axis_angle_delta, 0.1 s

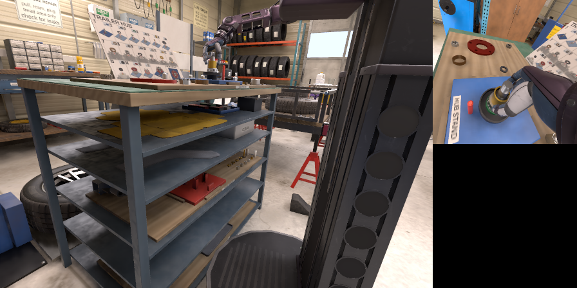R 394 -316 958, -20 28 -94, 81 59 0, 27, tips 13 12 105, 13 67 105, 5 37 56, -8 34 50, -19 34 45. Base. Camera 86 562 891, 28 -91 -30, -95 -31 5

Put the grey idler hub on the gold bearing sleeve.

position: 0.0 0.0 0.2; gripper: 2.8; thumb: 0.0 -0.1 0.0; index: 0.0 0.1 0.0; middle: 0.0 0.0 0.5; ring: 0.0 0.0 0.3; little: 0.0 0.0 0.3
base: 0.0 0.0 0.0
